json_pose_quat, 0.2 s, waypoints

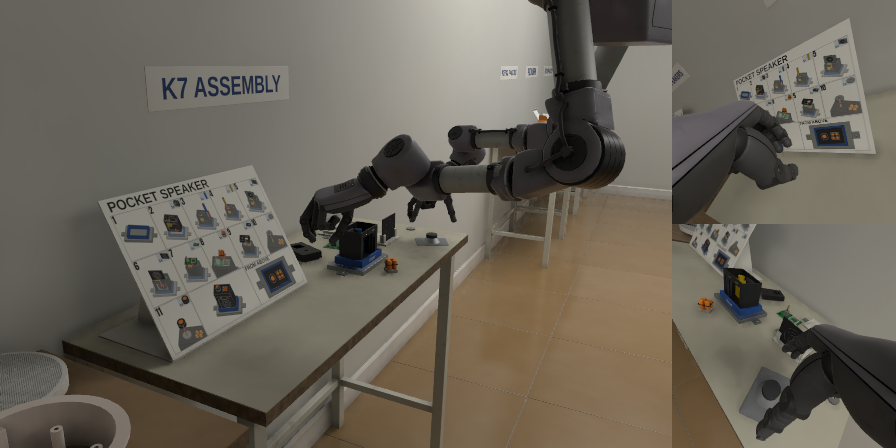R 487 -148 70, -19 21 -96, 74 67 0, 96, tips 15 -11 123, 26 105 125, 5 105 125, -11 40 67, -27 38 60. L 366 409 164, 28 6 -96, -65 -73 -23, 25, tips 15 -27 125, 22 -66 125, 5 -67 125, -11 -40 66, -27 -37 59. Base. Camera -395 1158 491, 67 -69 -27, -72 -70 0
{"right": {"position": [0.487, -0.148, 0.070], "rotation": [0.128, -0.403, -0.904, -0.057], "gripper": 0.096, "thumb": [0.015, -0.011, 0.123], "index": [0.026, 0.105, 0.125], "middle": [0.005, 0.105, 0.125], "ring": [-0.011, 0.040, 0.067], "little": [-0.027, 0.038, 0.060]}, "left": {"position": [0.366, 0.409, 0.164], "rotation": [0.079, -0.921, 0.362, -0.123], "gripper": 0.025, "thumb": [0.015, -0.027, 0.125], "index": [0.022, -0.066, 0.125], "middle": [0.005, -0.067, 0.125], "ring": [-0.011, -0.040, 0.066], "little": [-0.027, -0.037, 0.059]}, "base": [0.000, 0.000, 0.000]}

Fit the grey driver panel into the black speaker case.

{"right": {"position": [0.492, -0.151, 0.063], "gripper": 0.085, "thumb": [0.015, -0.002, 0.124], "index": [0.025, 0.095, 0.126], "middle": [0.005, 0.095, 0.125], "ring": [-0.011, 0.039, 0.067]}, "left": {"gripper": 0.026, "index": [0.022, -0.067, 0.125], "little": [-0.027, -0.037, 0.058]}}
